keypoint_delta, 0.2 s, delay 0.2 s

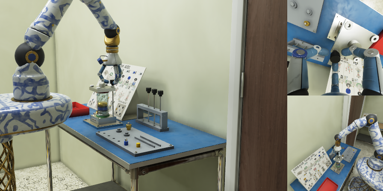R -149 280 1787, 0 100 -1, -44 0 90, 35, tips 0 -25 133, 22 13 132, -22 13 133. Base. Camera 472, 0 19 98, 100 0 0

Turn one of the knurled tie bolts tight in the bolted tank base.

R500499501529501537470500460t500500500i500500500m500500500 B500500500
